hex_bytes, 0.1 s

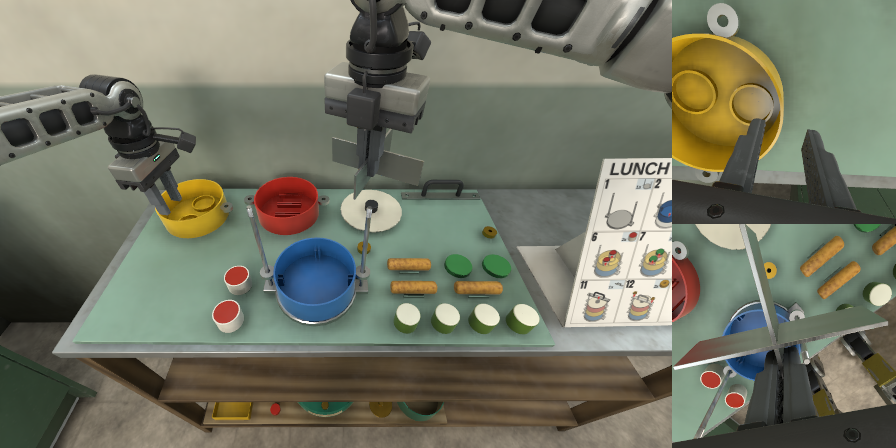R 46 240 348, 1 100 1, 89 0 -46, 2. L -338 397 445, 0 100 0, -17 0 -99, 32. Base. Head 0 46. Camera 521, 0 72 69, 100 0 0

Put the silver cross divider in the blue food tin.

75E7937F3802802708FF57DC802801800800800B55800800800800800
